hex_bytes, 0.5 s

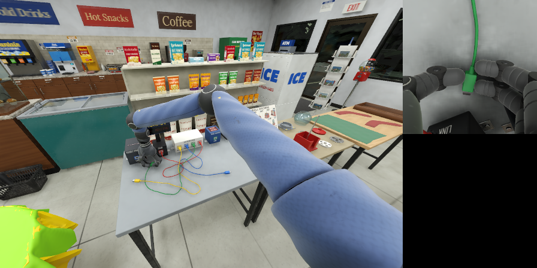R -337 681 640, 0 100 0, -99 0 15, 12, tips 0 -18 159, 15 16 160, -15 17 160. Base. Head -14 33. Camera 685, 0 55 83, 100 0 0

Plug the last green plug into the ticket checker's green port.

800800800800800800F148008307E28007C27E98007DB7EA800800800800800
